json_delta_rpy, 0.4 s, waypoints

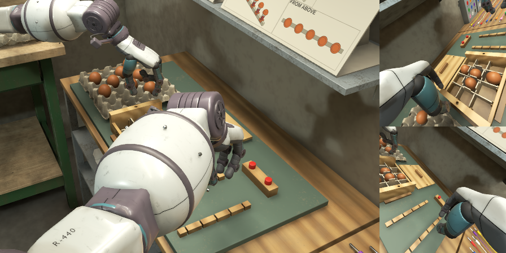R 718 -383 174, 0 0 -100, 96 29 0, 19, tips 21 38 153, 30 78 155, 6 77 155. L 785 68 137, -1 0 -100, -81 59 0, 26, tips 22 -26 153, 22 -90 155, 9 -54 92. Base. Camera 258 -919 801, 47 66 -58, 83 -56 2

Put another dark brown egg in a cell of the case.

{"right": {"position": {"x": 0.1, "y": 0.3, "z": -0.1}, "index": {"index_x": 0.0, "index_y": -0.1, "index_z": 0.0}}, "left": {"position": {"x": 77.4, "y": 107.1, "z": -13.7}, "rotation": {"roll": 0.2, "pitch": -0.2, "yaw": 22.0}, "grip": 0.21, "thumb": {"thumb_x": -0.1, "thumb_y": 0.5, "thumb_z": 0.0}, "index": {"index_x": -0.5, "index_y": -0.1, "index_z": -0.1}, "middle": {"middle_x": 0.0, "middle_y": -0.1, "middle_z": 0.2}}, "base": {"forward": 0.1, "left": -0.1, "turn_left": 0.0}}
